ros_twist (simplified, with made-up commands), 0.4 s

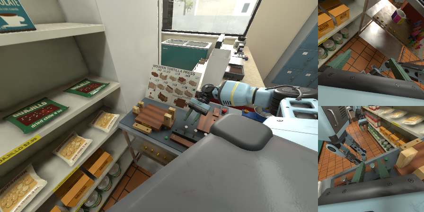R 345 -401 975, -19 85 -50, 97 22 1, 34. L 188 209 778, 47 -57 -67, -63 -75 20, 110. Base. Head -34 41. Camera 120 -47 1421, 62 -42 -66, -56 -83 0

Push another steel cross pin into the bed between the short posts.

right_twist: {linear: {x: -0.007, y: 0.026, z: -0.046}, angular: {x: -0.02, y: 0.01, z: 0.00}}
right_gripper: {position: 0.034}
left_twist: {linear: {x: 0.000, y: 0.000, z: 0.000}, angular: {x: 0.00, y: 0.00, z: 0.00}}
left_gripper: {position: 0.110}
cmd_vel: {linear: {x: 0.000, y: 0.000}, angular: {z: 0.000}}
head: {pan: 0.00, tilt: 0.00}
